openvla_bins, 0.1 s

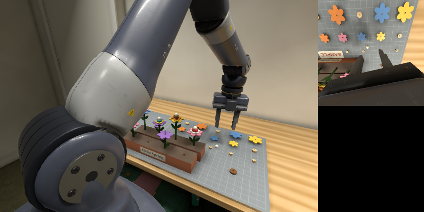R 254 72 600, 0 92 39, 96 10 -25, 48. Base. Camera 421, -1 -92 -39

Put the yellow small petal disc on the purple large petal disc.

138 136 134 128 128 128 111 128 128 128
